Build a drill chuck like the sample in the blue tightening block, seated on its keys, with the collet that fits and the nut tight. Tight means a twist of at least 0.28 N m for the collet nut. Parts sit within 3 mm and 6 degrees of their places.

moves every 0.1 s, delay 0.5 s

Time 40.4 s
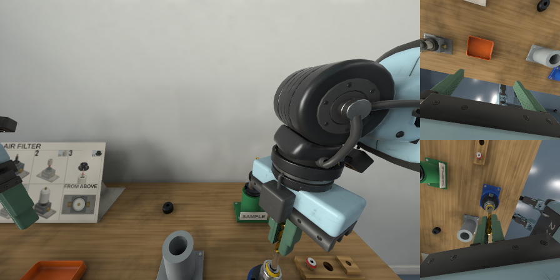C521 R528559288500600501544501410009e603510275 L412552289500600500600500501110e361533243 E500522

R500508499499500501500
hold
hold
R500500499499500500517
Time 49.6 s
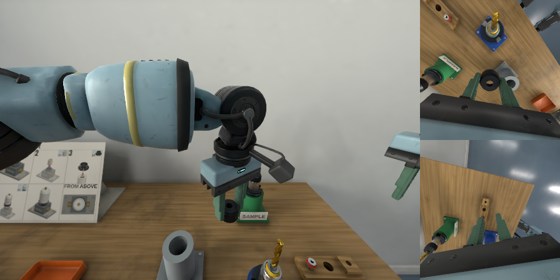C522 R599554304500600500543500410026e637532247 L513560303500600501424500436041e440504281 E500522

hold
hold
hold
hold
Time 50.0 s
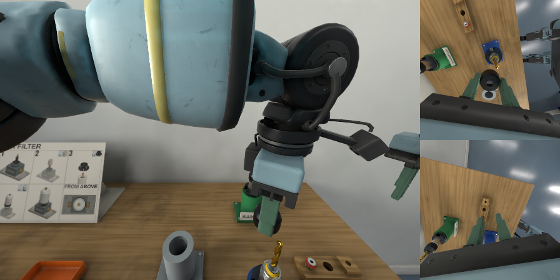C521 R599554304500600500543500410026e637532247 L525551290499600501458500409041e451498275 E500522

hold
L498510499499498501500
L496521499499495501500
L497524499500495500500
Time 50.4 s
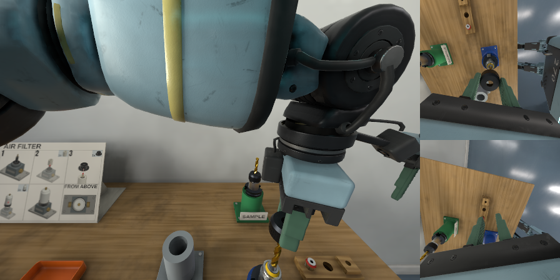C522 R599554304500600500543500410026e638532247 L528551288500600500465501407041e451497274 E500522

L498522500500495500500
L499525499500494500500
L500530500500493500500
L500529500500494500500
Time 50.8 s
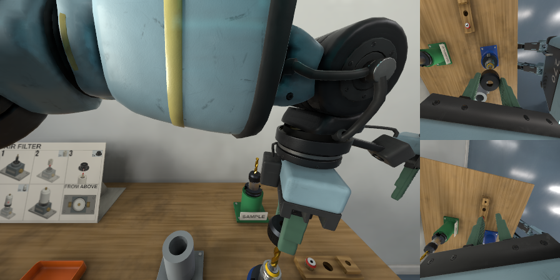C521 R599554304500600500543500410026e637532247 L527555287500600500468500405041e451498275 E500522

L500525500500496500500
L500518499
L500511499
L499506499
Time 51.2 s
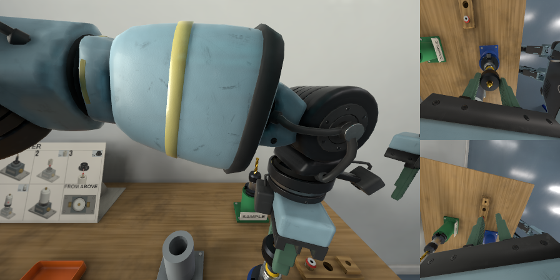C521 R599554304500600500543500410026e637532247 L526567287500600500476500403041e451501277 E500522

hold
L498502499
hold
hold
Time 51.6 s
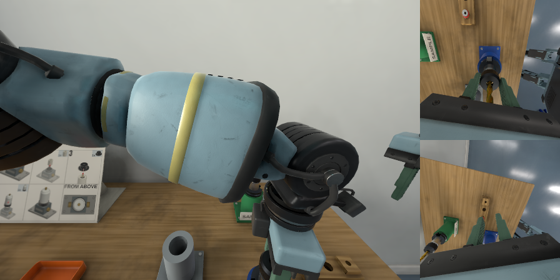C522 R599554304500600500543500410026e637532247 L527575287500600500480501402041e452503279 E500522

L498502499500505500500
L499502499500514500500
L499502500500532500500
L499502500500547500500
L499502500500554500500
L499502500500556500500
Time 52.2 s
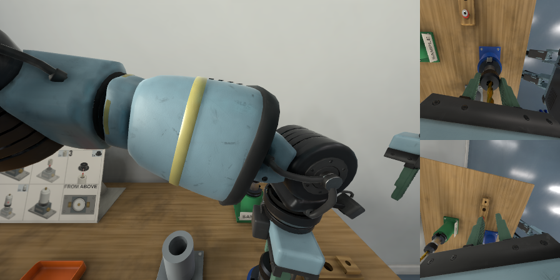C521 R599555304500600500543500410026e637532247 L527575287500600500477501403041e452503279 E500522

L499502500500556500500
L500502500500556499500
L500502501500556499500
L500502501500556499500
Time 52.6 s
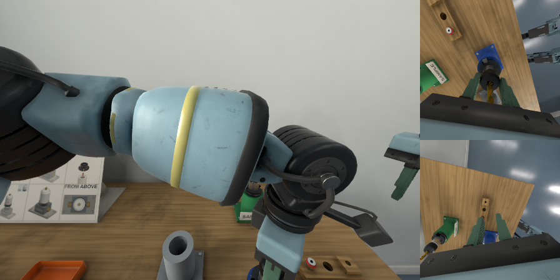C521 R599554304500600500543500410026e637532247 L527575287500600500425500433041e451509284 E500522

L500502501500556499500
L501502501500556499500e499514506
L501502500500557498500
L501502500500557498500
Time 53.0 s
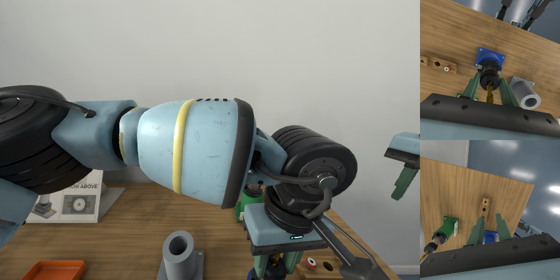C521 R599554304500600500543500410026e637532247 L527575287499600500401499511041e450517288 E500522

L501502500500556499500
L502502500499556499500
L502501499499556499500
L502501499499556499500
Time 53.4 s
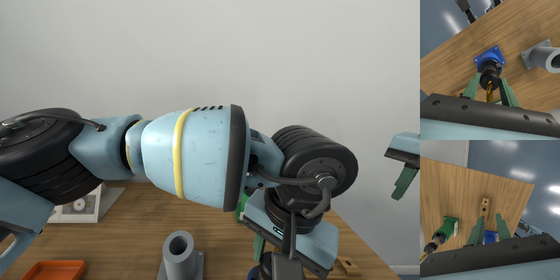C521 R599554304500600500543500410026e638532247 L526575287499600500441499581041e450523290 E500522

L501501499499556499500e502511503
L501501499500556499500
L501501498500557499500
L501501498500557499500
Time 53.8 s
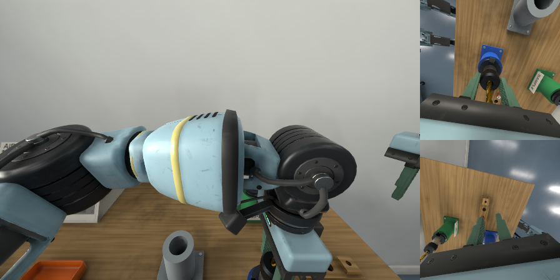C521 R599554304500600500543500410026e638532247 L526575288499600501521499598041e450529292 E500522

L501501498500556499500
L500501498499556499500
L500501498499557499500
L500501498500557500500
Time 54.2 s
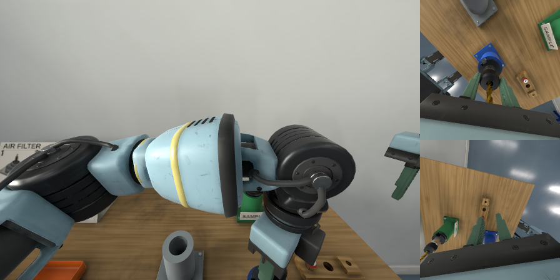C522 R599554304500600500543500410026e637532246 L526575288500600501586500550041e451533293 E500522

L500501498500556499500
L499501498499556499500
L499501498499556500500e499506501
L499501499499553500500
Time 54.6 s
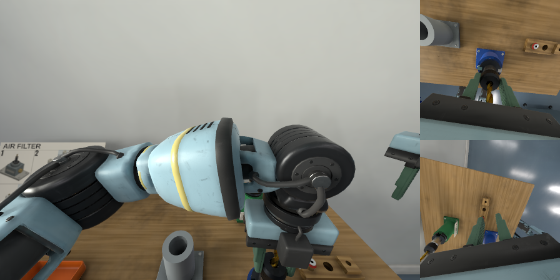C522 R599554304500600500543500410026e637532246 L527575288500600500595500469041e451537294 E500522

L499501499499534500500e500500500
L499501499499512500514
L499501499499502500508e497497500
Le497497500
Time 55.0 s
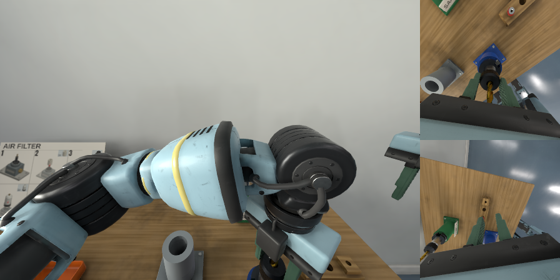C522 R599554304500600500543500410026e637532246 L527575287500600501542501409041e452540295 E500522

hold
L500499500500497500500
L500500500500477500500e496484498
L500500500500456500500
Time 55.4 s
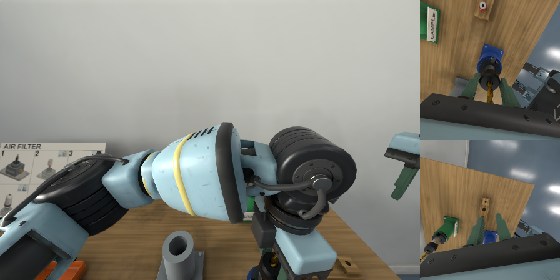C521 R599554304500600500543500410026e637532247 L527576287500600500513500401049e452540295 E500522

L499500500500447500500
L500501500499445500500e496490498
R500500500 L500499501499444500500
L500499500500444501500
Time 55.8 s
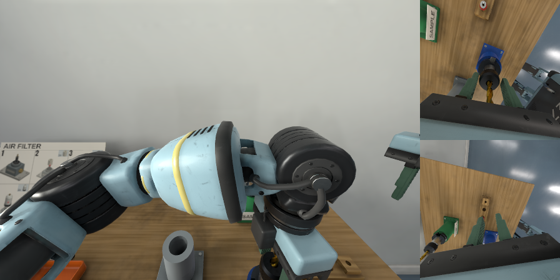C522 R599555304500600500543500410026e637532247 L527576287500600500527500404049e451537294 E500522

L500499500500445501500
L500500500500445500500e498487496
L500501500500445500500
L500500500499445500500
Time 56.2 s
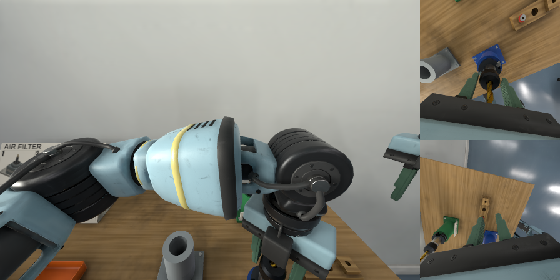C522 R599555304500600500543500410026e637532247 L527576287500600500589500454049e450531293 E500522

L500499500499446500500
L500500500500447500500
L500500500500446500500
L500500500500445500500
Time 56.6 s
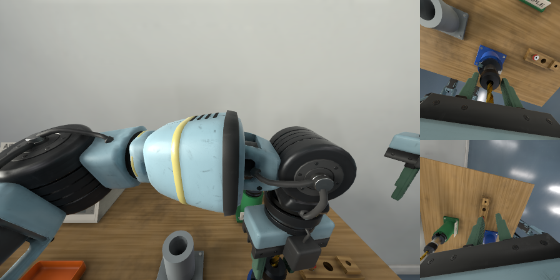C522 R599554304500600500543500410026e637532247 L527576287499600500594500535049e450525291 E500522

L500500500500445500500
L500500500499445501500
L500500500499445501500
L500500500500445500500
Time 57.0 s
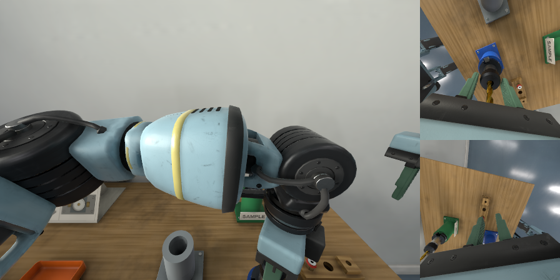C521 R599554304500600500543500410026e637532247 L527576287500600500538500592049e449521290 E500522

L500500500500445500500
L500499500500445500500e503481489
L500500500500445501500
L500500500500445501500
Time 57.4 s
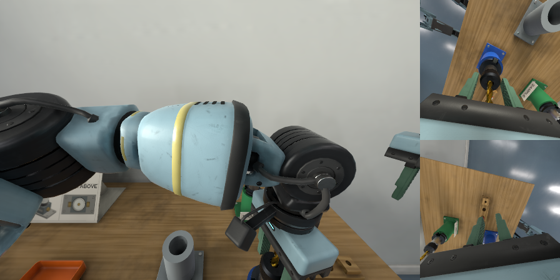C521 R599554304500600500543500410026e637532247 L527576287500600500457500590049e450515287 E500522

L500500500500445500500
L500500500500447500500e505482485
L500500500500466500500
L500499500500488500500
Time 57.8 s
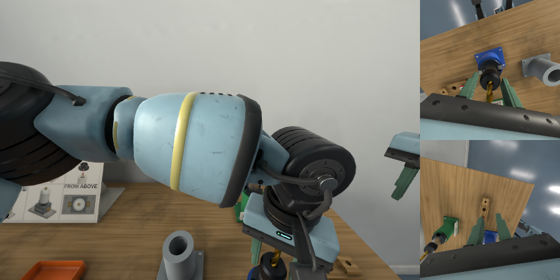C521 R599554304500600500543500410026e637532247 L527576287500600500404500529049e451508283 E500522

hold
L500500500500500500460
L500500500500500500460
L500500500500500500460
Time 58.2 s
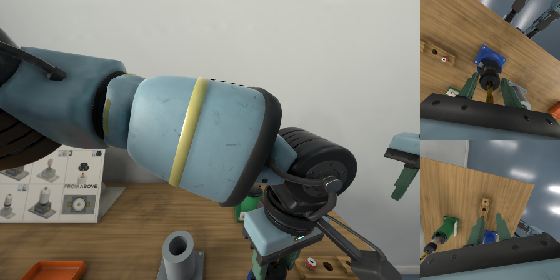C521 R599554304500600500543500410026e637532247 L527576287500600500409500460049e453501278 E500522

L500500500500500500490
L500500500500500500490
L500500500500500500490
hold
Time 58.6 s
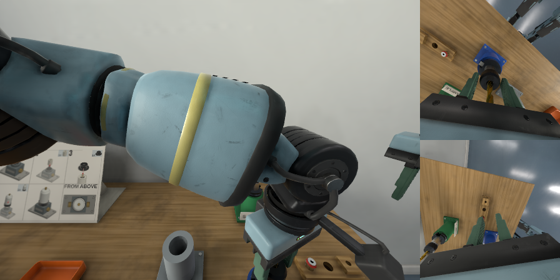C522 R599554304500600500543500410026e637532247 L527575287500600500409500458041e453501277 E500522

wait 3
L500500500500523500500e495517514
L500500500500547500500
L500500500500555500500
L500500500500555500500
L500500499500555499500
L500500499500556499500
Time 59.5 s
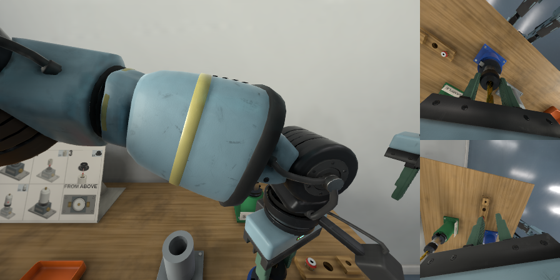C521 R599554304500600500543500410026e637532247 L527575287500600501404500470041e452504280 E500522

L501500499500556499500
L501500499500555499500
L501500499500555499500e499513506
L501500499500555499500
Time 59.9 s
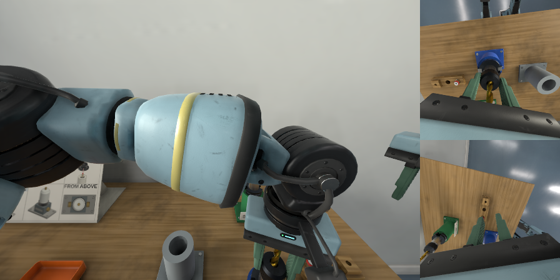C521 R599554304500600500543500410026e637532247 L526575287500600500414500551041e450513286 E500522

L501500499500554499500e499511505
L501500499500554499500e500507503
L501500499500554499500
L501500498500555499500
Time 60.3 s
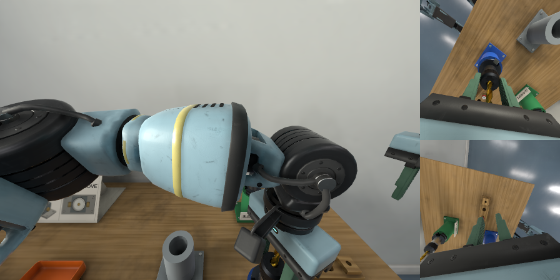C522 R599554304500600500543500410026e637532246 L526575287499600500480500598041e450520289 E500522

L501500498500555499500
L501500498499555499500
L501500498499556499500e501510503
L500500498500556499500
